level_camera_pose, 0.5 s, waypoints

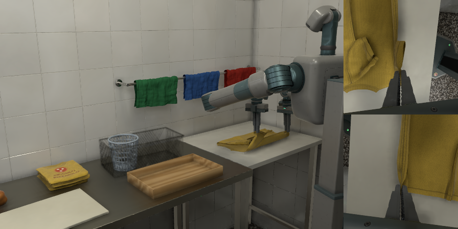R 763 657 2181, 5 100 -6, -59 8 80, 4. L 497 586 1946, 2 100 -8, 73 -7 -69, 4. Base. Camera 710, -1 24 97, 100 2 0
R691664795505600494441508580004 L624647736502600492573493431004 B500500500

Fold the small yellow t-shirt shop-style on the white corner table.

R687663801505600493441508580000 L613644751502599488558489419006
